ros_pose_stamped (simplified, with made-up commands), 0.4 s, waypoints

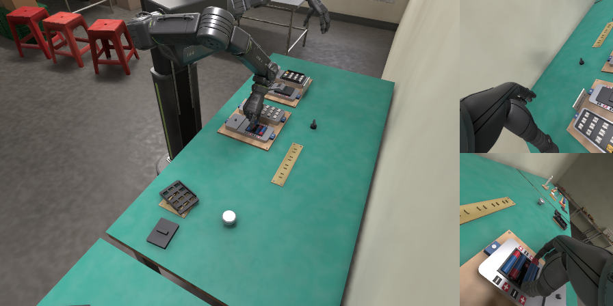R 433 -6 55, 0 0 -100, 32 -95 0, 30, tips 13 10 104, 13 66 106, 5 38 52, -9 36 47, -18 35 43. L 328 465 264, 0 0 -100, -100 0 0, 81, tips 13 10 103, 18 -89 104, 3 -90 105, -11 -90 102, -24 -88 86. Base. Camera 985 -664 763, -51 48 -72, 69 73 0
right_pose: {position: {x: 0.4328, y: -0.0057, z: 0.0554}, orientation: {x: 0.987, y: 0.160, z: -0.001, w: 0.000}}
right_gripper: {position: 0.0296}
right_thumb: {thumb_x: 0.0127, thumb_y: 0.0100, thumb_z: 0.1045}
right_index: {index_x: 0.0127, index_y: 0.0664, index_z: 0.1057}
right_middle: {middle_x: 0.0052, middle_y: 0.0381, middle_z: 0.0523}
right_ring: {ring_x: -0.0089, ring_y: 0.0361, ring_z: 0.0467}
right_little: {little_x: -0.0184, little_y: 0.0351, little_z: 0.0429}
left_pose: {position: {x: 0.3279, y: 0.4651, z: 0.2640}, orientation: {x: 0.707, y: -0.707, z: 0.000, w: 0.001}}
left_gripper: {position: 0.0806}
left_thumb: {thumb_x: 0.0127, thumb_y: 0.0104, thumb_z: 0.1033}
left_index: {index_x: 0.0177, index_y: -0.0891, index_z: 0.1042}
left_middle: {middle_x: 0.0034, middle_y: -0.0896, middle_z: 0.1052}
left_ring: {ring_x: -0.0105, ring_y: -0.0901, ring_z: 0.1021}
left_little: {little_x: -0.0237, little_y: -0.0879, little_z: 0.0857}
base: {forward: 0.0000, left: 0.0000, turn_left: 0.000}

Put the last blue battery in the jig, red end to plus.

right_pose: {position: {x: 0.4328, y: -0.0057, z: 0.0534}, orientation: {x: 0.987, y: 0.160, z: -0.001, w: -0.001}}
right_gripper: {position: 0.0147}
right_thumb: {thumb_x: 0.0136, thumb_y: 0.0211, thumb_z: 0.1034}
right_index: {index_x: 0.0137, index_y: 0.0554, index_z: 0.1036}
right_middle: {middle_x: 0.0052, middle_y: 0.0376, middle_z: 0.0527}
right_ring: {ring_x: -0.0091, ring_y: 0.0363, ring_z: 0.0463}
right_little: {little_x: -0.0179, little_y: 0.0343, little_z: 0.0436}
left_pose: {position: {x: 0.3277, y: 0.4645, z: 0.2643}, orientation: {x: 0.707, y: -0.707, z: 0.000, w: 0.001}}
base: {forward: -0.0007, left: 0.0003, turn_left: 0.000}
